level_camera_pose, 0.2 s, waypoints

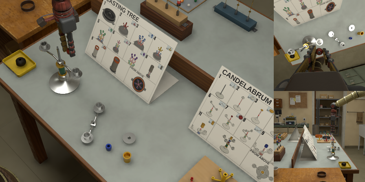R -239 1090 1061, 1 100 0, 47 0 -88, 26. Camera 1382, 1 78 62, 100 -1 0
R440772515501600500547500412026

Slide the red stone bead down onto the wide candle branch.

R426772532500600500553500415013
